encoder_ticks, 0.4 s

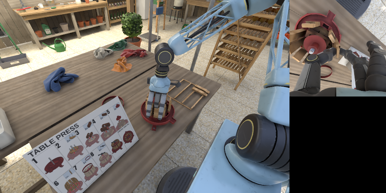R joints 73 46 76 133 -51 51 -78, 488 -65 200, -6 12 -99, -45 88 14, 2, tips 0 -14 175, 30 96 176, 0 11 178, -30 95 176. Torso joints 554. Camera 219 372 744, 46 -55 -70, -76 -65 2
2881,2574,2918,3562,1464,2633,1160,2,0,-14,175,30,96,176,0,11,178,-30,95,176,554

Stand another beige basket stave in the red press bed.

2888,2581,2915,3555,1463,2634,1147,0,0,10,161,30,95,176,0,-28,153,-30,96,176,554
